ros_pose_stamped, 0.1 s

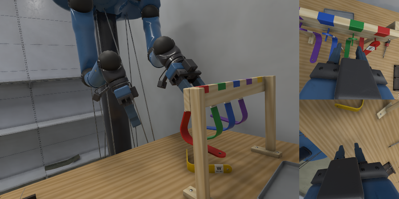R 479 -230 932, 28 18 -94, 85 -50 16, 34. L 672 -125 1007, 66 -4 -75, -4 -100 2, 48. Base. Camera 978 -547 1078, -78 61 -12, 62 78 -9
right_pose: {position: {x: 0.4789, y: -0.2302, z: 0.9320}, orientation: {x: -0.849, y: -0.502, z: -0.167, w: 0.006}}
right_gripper: {position: 0.0339}
left_pose: {position: {x: 0.6716, y: -0.1245, z: 1.0069}, orientation: {x: 0.936, y: -0.015, z: 0.352, w: 0.018}}
left_gripper: {position: 0.0477}
base: {forward: 0.0000, left: 0.0000, turn_left: 0.000}

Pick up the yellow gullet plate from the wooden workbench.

right_pose: {position: {x: 0.4834, y: -0.2120, z: 0.9283}, orientation: {x: -0.824, y: -0.545, z: -0.155, w: -0.024}}
left_pose: {position: {x: 0.6438, y: -0.0994, z: 1.0198}, orientation: {x: 0.940, y: -0.012, z: 0.339, w: 0.039}}
base: {forward: -0.0001, left: 0.0001, turn_left: 0.000}
